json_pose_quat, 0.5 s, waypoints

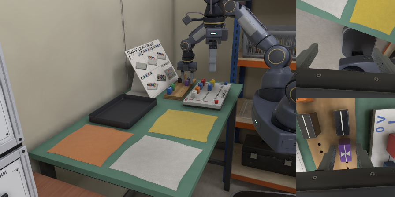R 495 -432 46, 0 0 -100, -98 19 0, 40. L 369 210 323, 0 0 -100, 0 -100 0, 110. Base. Camera 390 1112 550, 21 -91 -37, -98 -20 -4
{"right": {"position": [0.495, -0.432, 0.046], "rotation": [0.000, 0.634, -0.773, 0.001], "gripper": 0.040}, "left": {"position": [0.369, 0.210, 0.323], "rotation": [0.001, -1.000, 0.000, 0.001], "gripper": 0.110}, "base": [0.000, 0.000, 0.000]}

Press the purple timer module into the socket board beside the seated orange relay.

{"right": {"gripper": 0.000}}
